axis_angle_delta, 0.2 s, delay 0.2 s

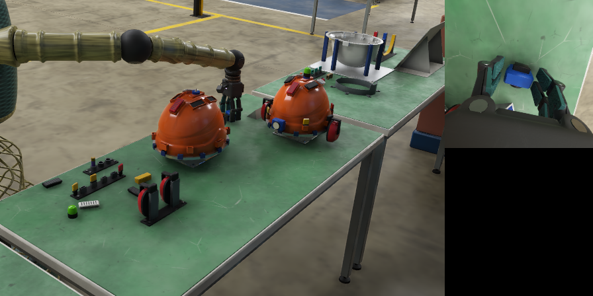R 1014 -140 30, 0 0 -100, -18 98 0, 64. Base. Camera 242 -2090 875, 32 84 -43, 94 -33 5

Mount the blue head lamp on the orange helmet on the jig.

position: 0.1 -0.1 -0.2; rotation: -0.03 -0.99 -0.16 0.1
base: 0.0 0.0 0.0
